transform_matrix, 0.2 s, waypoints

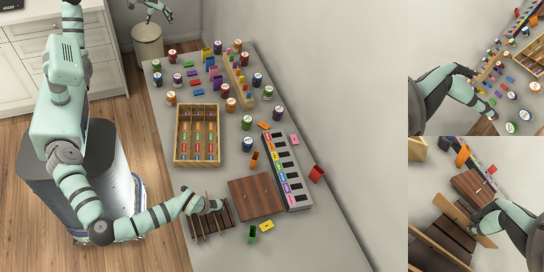R 606 -386 917, 0 0 -100, 98 17 0, 0, tips 14 31 105, 21 41 105, 4 42 105. L 440 344 1248, 0 0 -100, -100 0 0, 81, tips 13 10 103, 18 -89 104, 3 -90 105. Base. Camera 520 -878 2158, 5 56 -82, 100 -9 0
right matrix: -0.174 0.985 -0.001 0.606 0.985 0.174 -0.001 -0.386 -0.001 -0.001 -1.000 0.917; gripper: 0.000; thumb: 0.014 0.031 0.105; index: 0.021 0.041 0.105; middle: 0.004 0.042 0.105
left matrix: 0.001 -1.000 -0.001 0.440 -1.000 -0.001 0.000 0.344 0.000 0.001 -1.000 1.248; gripper: 0.081; thumb: 0.013 0.010 0.103; index: 0.018 -0.089 0.104; middle: 0.003 -0.090 0.105
base: 0.000 0.000 0.000

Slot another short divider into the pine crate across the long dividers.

right matrix: -0.200 0.980 -0.001 0.606 0.980 0.200 -0.001 -0.385 -0.001 -0.002 -1.000 0.954; thumb: 0.015 0.049 0.098; index: 0.017 0.031 0.100; middle: 0.004 0.037 0.102
left matrix: 0.001 -1.000 -0.001 0.440 -1.000 -0.001 -0.001 0.344 0.001 0.001 -1.000 1.248
